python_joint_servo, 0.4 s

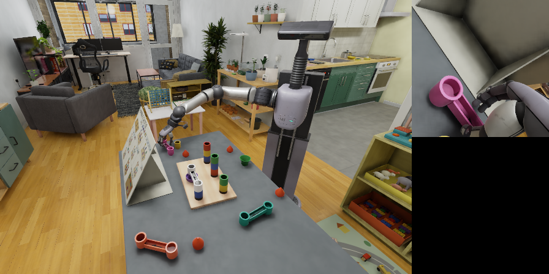R joints 114 85 52 73 -98 -42 21, 468 -579 40, 0 0 -100, 88 -47 0, 30, tips 13 18 104, 20 59 105, 5 61 105, -8 34 55. Torso joints 723. Base. Camera 1173 123 636, -74 -46 -49, -52 85 0
arm.servo_j([1.986, 1.490, 0.915, 1.277, -1.709, -0.738, 0.372])
arm.gripper.move(0.030)
arm.move_thumb(0.013, 0.018, 0.104)
arm.move_index(0.020, 0.059, 0.105)
arm.move_middle(0.005, 0.061, 0.105)
arm.move_ring(-0.008, 0.034, 0.055)
torso.move(0.723)
base.move(0.000, 0.000, 0.000)

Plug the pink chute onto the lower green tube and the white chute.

arm.servo_j([1.970, 1.483, 0.900, 1.271, -1.703, -0.710, 0.380])
arm.gripper.move(0.017)
arm.move_thumb(0.013, 0.024, 0.104)
arm.move_index(0.020, 0.051, 0.105)
arm.move_middle(0.006, 0.054, 0.105)
arm.move_ring(-0.008, 0.034, 0.056)
